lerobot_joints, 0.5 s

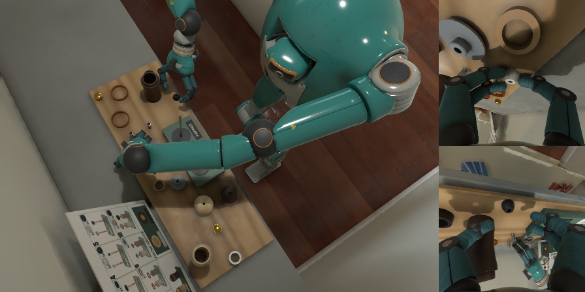R joints 104 71 -114 134 43 -41 1, 413 -144 50, 39 30 -87, -33 93 17, 57, tips 0 -38 136, 12 37 138, -12 37 137. L joints 89 10 -62 24 -80 69 40, 613 -65 17, -2 -49 -87, 95 25 -17, 17, tips 0 18 129, 12 -17 131, -12 -15 129. Torso joints 466. Base. Camera 647 326 1010, -25 -24 -94, -84 54 9
{"right_j1.pos": 104.4, "right_j2.pos": 70.9, "right_j3.pos": -113.7, "right_j4.pos": 134.0, "right_j5.pos": 43.3, "right_j6.pos": -40.9, "right_j7.pos": 0.5, "right_grip.pos": 46, "right_thumb_x.pos": 0.0, "right_thumb_y.pos": -37.7, "right_thumb_z.pos": 136.4, "right_index_x.pos": 11.5, "right_index_y.pos": 36.7, "right_index_z.pos": 137.5, "right_middle_x.pos": -11.5, "right_middle_y.pos": 37.1, "right_middle_z.pos": 137.4, "left_j1.pos": 89.3, "left_j2.pos": 10.2, "left_j3.pos": -61.8, "left_j4.pos": 23.6, "left_j5.pos": -79.7, "left_j6.pos": 69.0, "left_j7.pos": 39.8, "left_grip.pos": 13, "left_thumb_x.pos": 0.0, "left_thumb_y.pos": 17.7, "left_thumb_z.pos": 129.3, "left_index_x.pos": 11.5, "left_index_y.pos": -16.7, "left_index_z.pos": 130.6, "left_middle_x.pos": -11.5, "left_middle_y.pos": -15.0, "left_middle_z.pos": 129.1, "t1.pos": 465.5, "forward.pos": 0.0, "left.pos": 0.0, "turn_left.pos": 0.0}

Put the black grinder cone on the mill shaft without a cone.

{"right_j1.pos": 104.4, "right_j2.pos": 70.9, "right_j3.pos": -113.7, "right_j4.pos": 134.0, "right_j5.pos": 43.3, "right_j6.pos": -41.0, "right_j7.pos": 0.6, "right_grip.pos": 45, "right_thumb_x.pos": 0.0, "right_thumb_y.pos": -37.6, "right_thumb_z.pos": 136.5, "right_index_x.pos": 11.5, "right_index_y.pos": 36.6, "right_index_z.pos": 137.6, "right_middle_x.pos": -11.5, "right_middle_y.pos": 37.0, "right_middle_z.pos": 137.5, "left_j1.pos": 89.3, "left_j2.pos": 15.8, "left_j3.pos": -62.4, "left_j4.pos": 34.6, "left_j5.pos": -80.3, "left_j6.pos": 69.9, "left_j7.pos": 46.6, "left_grip.pos": 10, "left_thumb_x.pos": 0.0, "left_thumb_y.pos": 16.5, "left_thumb_z.pos": 128.6, "left_index_x.pos": 11.5, "left_index_y.pos": -13.2, "left_index_z.pos": 129.6, "left_middle_x.pos": -11.5, "left_middle_y.pos": -14.3, "left_middle_z.pos": 129.1, "t1.pos": 465.5, "forward.pos": 0.0, "left.pos": 0.0, "turn_left.pos": 0.0}
